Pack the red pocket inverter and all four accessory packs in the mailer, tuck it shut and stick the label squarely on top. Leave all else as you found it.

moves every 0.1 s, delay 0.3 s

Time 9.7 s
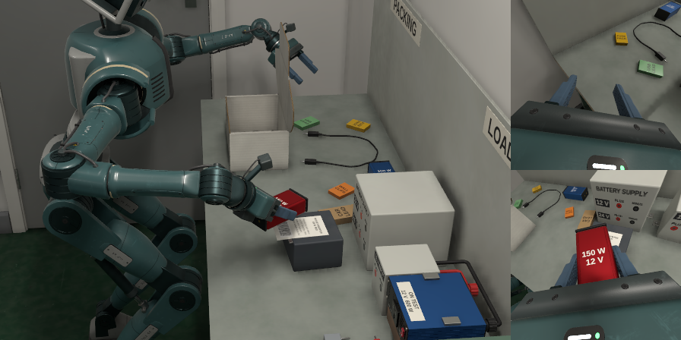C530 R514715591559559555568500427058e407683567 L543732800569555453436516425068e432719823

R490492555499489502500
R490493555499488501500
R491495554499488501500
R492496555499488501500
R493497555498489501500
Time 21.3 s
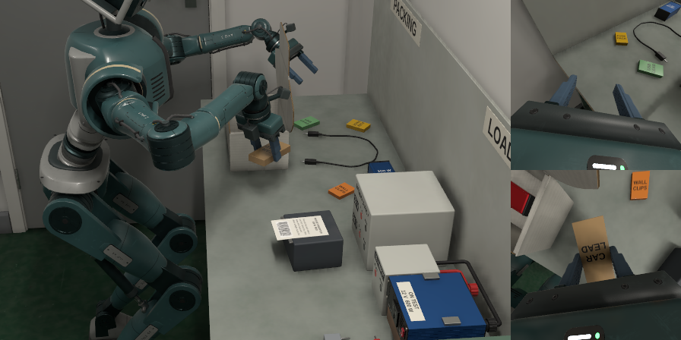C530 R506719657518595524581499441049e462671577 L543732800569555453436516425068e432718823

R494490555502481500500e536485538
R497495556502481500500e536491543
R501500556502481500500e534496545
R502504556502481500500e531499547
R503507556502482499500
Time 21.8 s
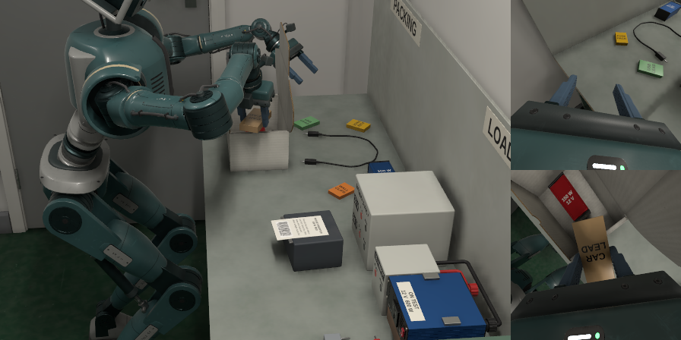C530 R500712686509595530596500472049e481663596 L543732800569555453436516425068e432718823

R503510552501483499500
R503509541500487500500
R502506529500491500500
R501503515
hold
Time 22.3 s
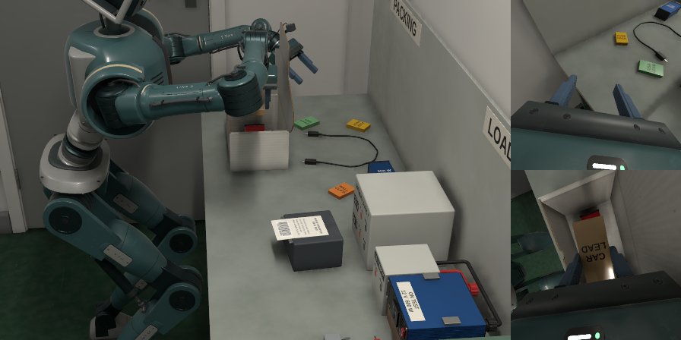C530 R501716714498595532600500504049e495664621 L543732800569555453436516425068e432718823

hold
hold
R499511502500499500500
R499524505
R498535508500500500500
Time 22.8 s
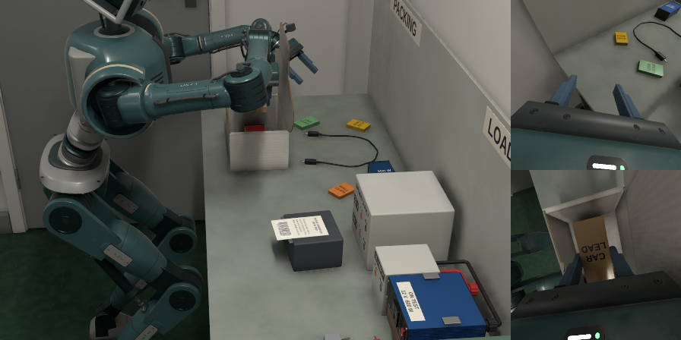C530 R501716718497595532600500507049e496665625 L543732800569555453436516425068e432718823

R498539508
R498535506e503513506
R498528503
R499521501
R500517500500500500515
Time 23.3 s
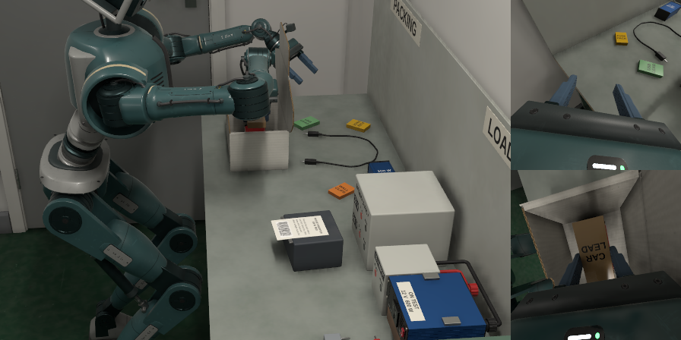C530 R500733721497595532600500508049e498673629 L543732800569555453436516425068e432718823

R501509500
hold
hold
hold
hold
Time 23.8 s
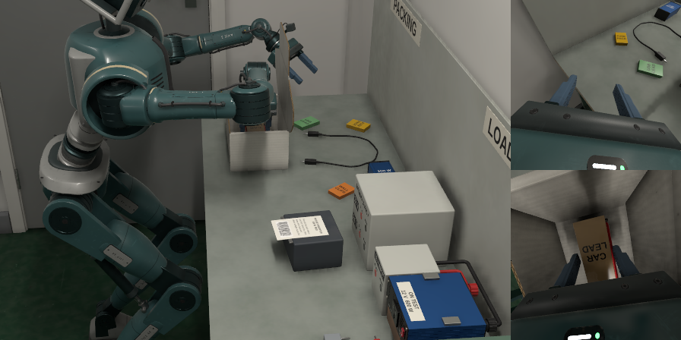C530 R500740721498595533600500508064e498676630 L542731800569555453436516425068e432718823

R501492498
R501479496
R500463496
R500455493501501500500
R500457484505504500500
R499464473509508500504
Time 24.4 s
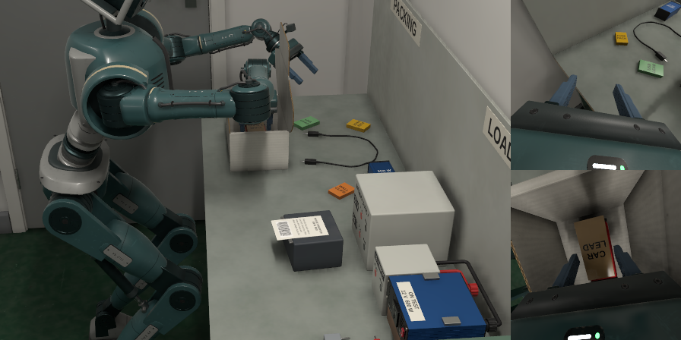C530 R501734720497595532600500508064e498672628 L543732800569555453436516425068e432718823

R497475461509511501500
R497484454508511500500e472499441
R498492450508511500500
R499497449507512500500
R502502448506512499500
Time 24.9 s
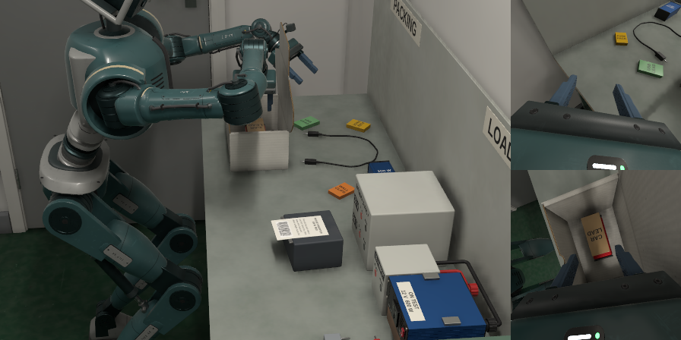C530 R500715707502590543600500495068e488667605 L543732800569555453436516425068e432718823

R506506449505513499500
R512510451506515499500
R519513455506516498500
R526516460506516497500
R532517466506516497500
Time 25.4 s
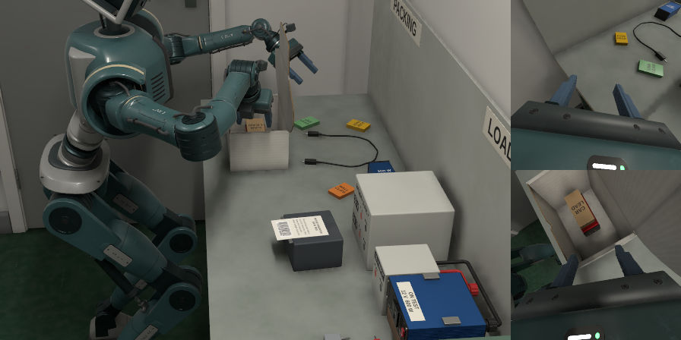C530 R501715679515584552596500472068e464675578 L543732800569555453436516425068e432718823

R538516472507516496500
R542514477507516495500
R546511480507515494500
R548508482508515493500e505503501
R548503484508514492500e508501503
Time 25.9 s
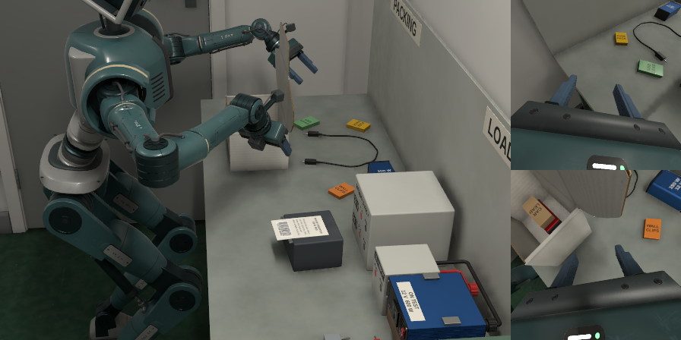C530 R518724661536575555584500445068e452682571 L543732800569555453436516425068e432718823

R547498485508513492500e510500504
R539495488506511493500e508502505
R527494491504507495500e507501503
R514496496503504497500
hold
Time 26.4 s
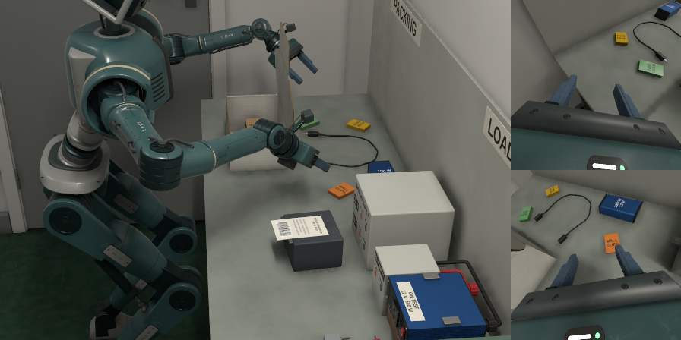C530 R543726651559561553567500426068e455683573 L543732800569555453436516425068e432718823

hold
R500499500
hold
R501501501499500500497
R505509504499500500496
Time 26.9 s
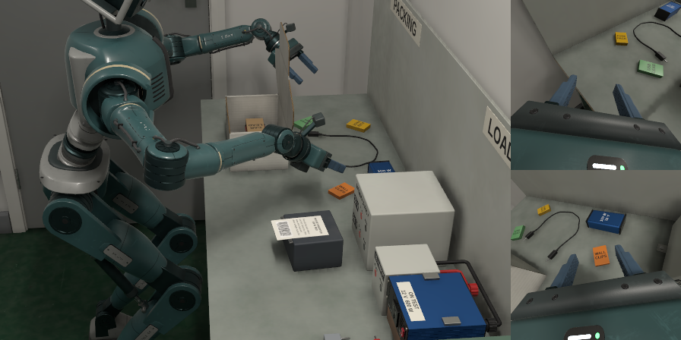C530 R548724650564557552563500422068e456683573 L543732800569555453436516425068e432718823

R510519508500499500497
R515530511
R518537513500500500497
R516535512
R511529509500500500497
R506522505
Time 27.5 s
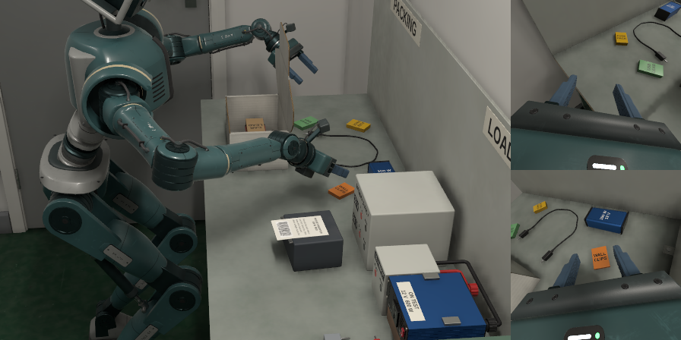C530 R553734654563557552564500423059e464687578 L543732800569555453436516425068e432718823

R504517503500500500497
R502510501
hold
hold
R500500500500500500497
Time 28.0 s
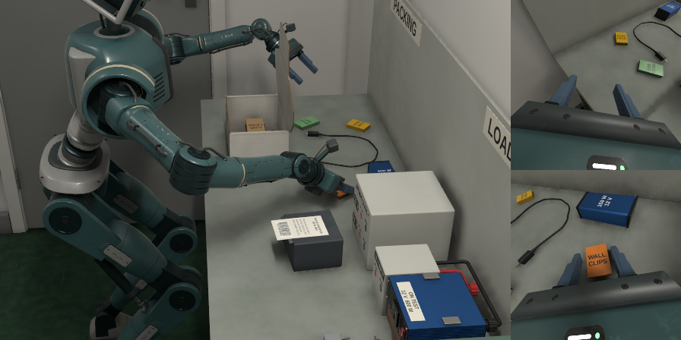C530 R558747658563557552564500423053e469692582 L543732800569555453436516425068e432718823

R500500500500500500496
R500500500500500500497
hold
R500500500500500500497
hold
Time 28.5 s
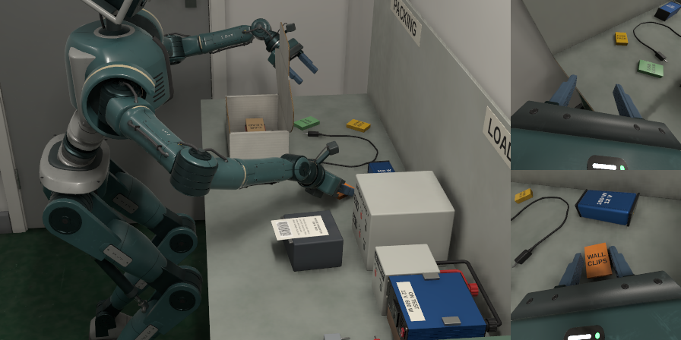C530 R558747657563557552564500423047e469692582 L543732800569555453436516425068e432718823

R500500500500500500497
hold
R500500500500500500497
hold
hold
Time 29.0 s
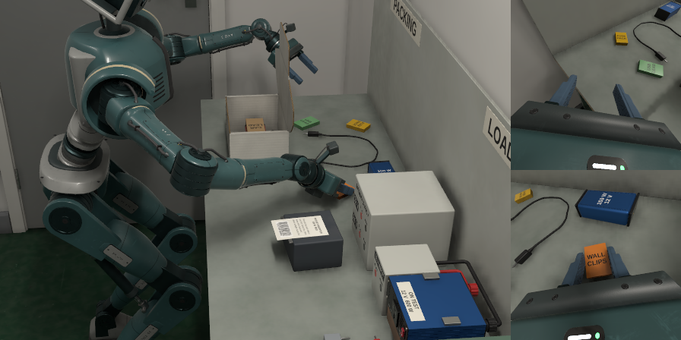C530 R558747657563557552564500423041e469692582 L543732800569555453436516425068e432718823

hold
R500498499
R498488498
R495477496
R494471495e490485491
R495474496e492486493
R497484498
hold
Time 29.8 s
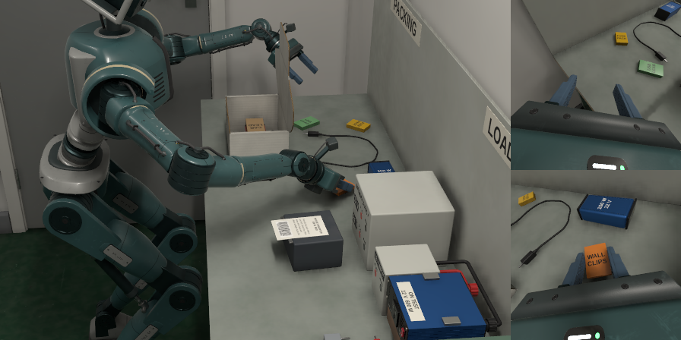C530 R557741656563557552563500423041e466688580 L543732800569555453436516425068e432718823

hold
hold
R487499501499499501500
R472498502498498502500
R458494505497495503500
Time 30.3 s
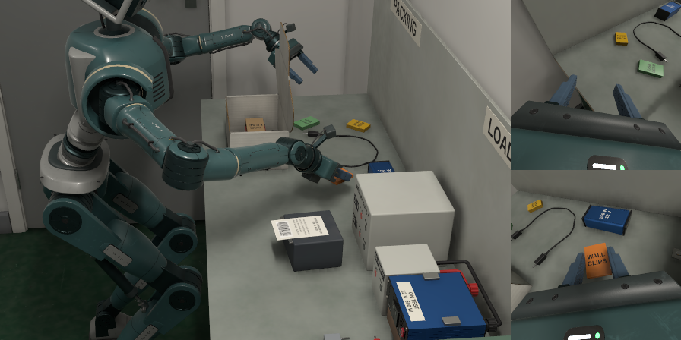C530 R555735655563557552564500423041e465686579 L543732800569555453436516425068e432718823

R449490508497492504500
R445485510497490504500
R445481513497488504500
R448475517497486503500
R452471521498485502500
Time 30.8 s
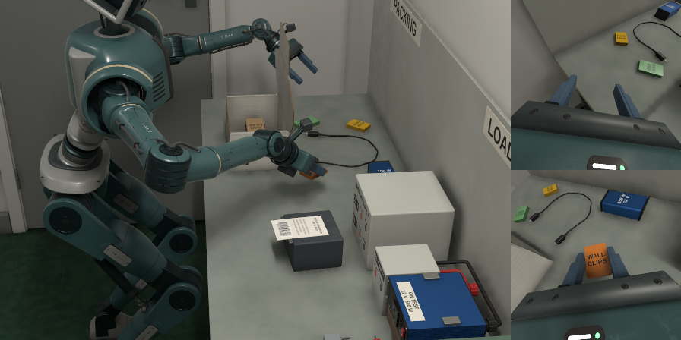C530 R533731658554563555571500430041e454684572 L543732800569555453436516425068e432718823

R458468528499485501500
R465467534500485501500e512489505 Le500501500
R472471543501484500500
R479477550502483499500
R485487555503482499500
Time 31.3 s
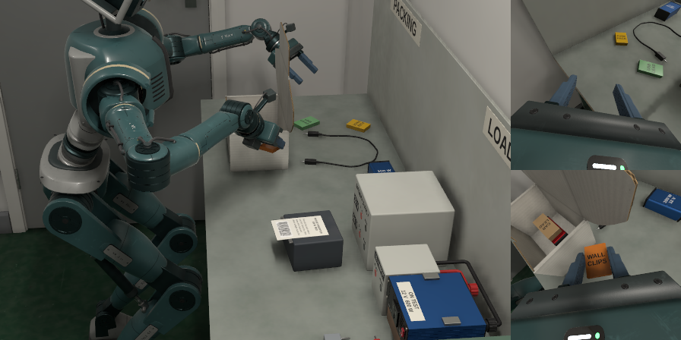C530 R509716671537567565587500451041e450680571 L543732800569555453436516425068e432718823

R489494557504482499500
R490501558504482500500e548499537
R493505558504482499500e545500540
R496508557504482499500
R499508554504484500500
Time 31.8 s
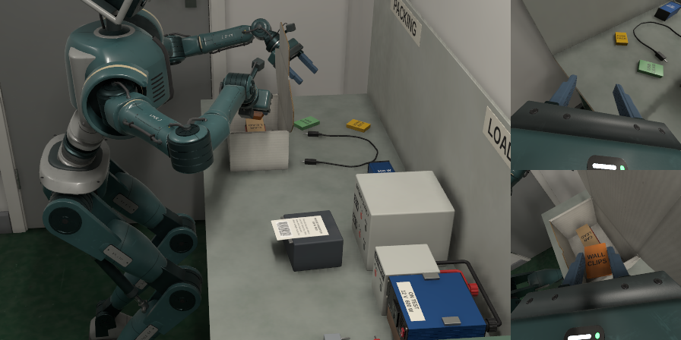C530 R501710697517563575598500478041e468677581 L543732800569555453436516425068e432718823

R501506545504488500500
R502503531503492500500
R502501515502496500500
hold
R500500500
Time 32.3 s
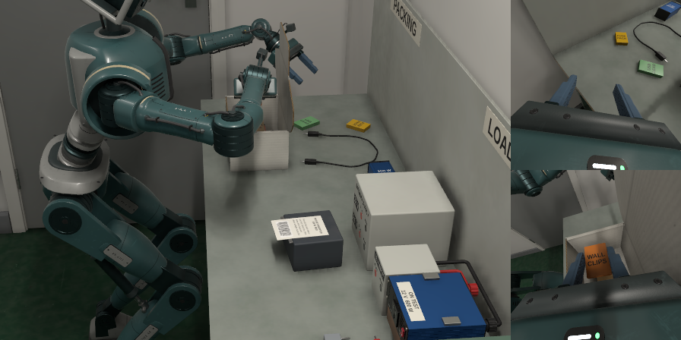C530 R500713725494558581600500507041e491682606 L543732800569555453436516425068e432718823

hold
R500502500
R500510502
R499520505
R499530507
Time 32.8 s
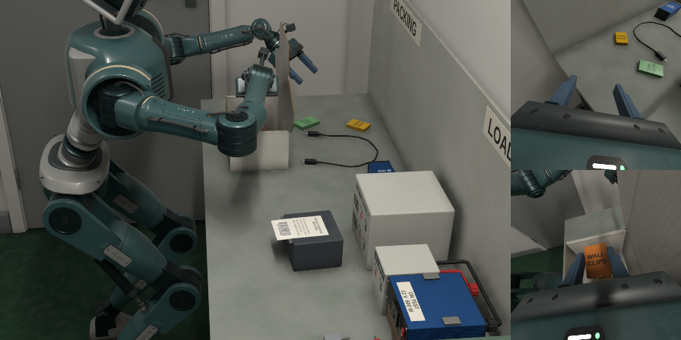C530 R500713726493557582600500508041e491683607 L543732800569555453436516425068e432718823

R498535507e503512508
R499531505
R499524503
R500519500
R500515499500500500515
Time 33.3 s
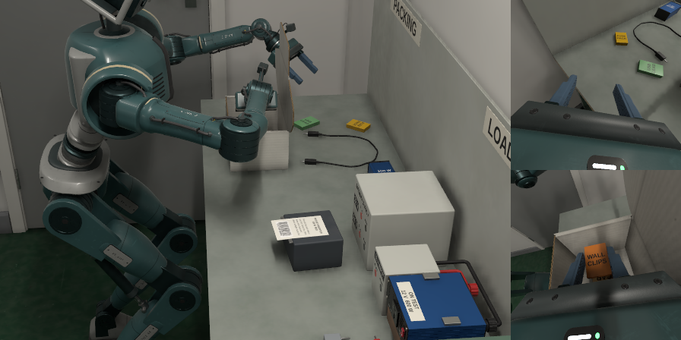C530 R499728729493557582600500508041e492689611 L543732800569555453436516425068e432718823

R500509500
hold
hold
hold
hold
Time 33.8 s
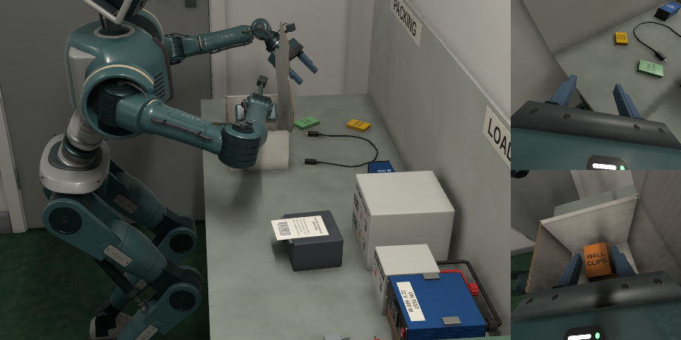C530 R499734730493557582600500508056e492692611 L543732800569555453436516425068e432718823

R501490498 L499502505500496500500
R501478497 L498505510499492501500
R501465496 L496508516498487502500
R500460492500500500484 L496510520497483502500
R497464478503500500500 L496511522497482502500
R496475463505501500500 L495510522498482502500
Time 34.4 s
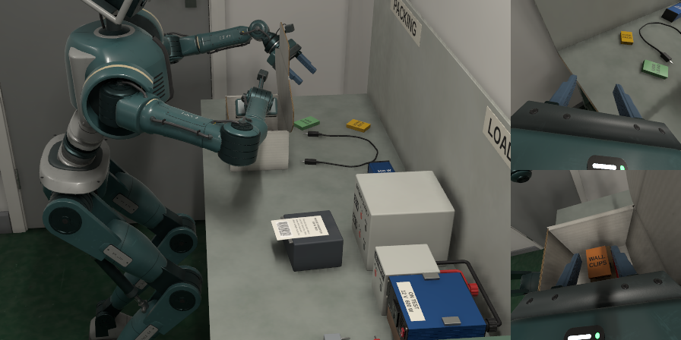C530 R499728729493557582600500508056e492690610 L542733803572556458442515420068e430718824

R497485454504502500500 L495510522498482502500
R499490452502503500500 L495510522497482501500
R502492451501506500500e461498459 L495511522497482501500
R504491450500508501500e459493462 L495510522497481501500e491506498
R504490451498510501500 L495510522497481500500
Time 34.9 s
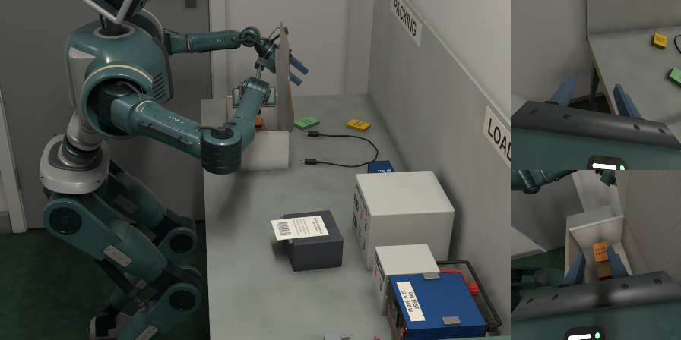C530 R498713709496553585600499505040e479687591 L539739816581557483474508404068e420715827

R503492454497512501500 L494511523496481500500
R502493465496511500500 L494509523497482500500
R501495477496508500500 L495510521497483501500
R501498489 L496509518498486501500
R500500496 L497506513499490500500
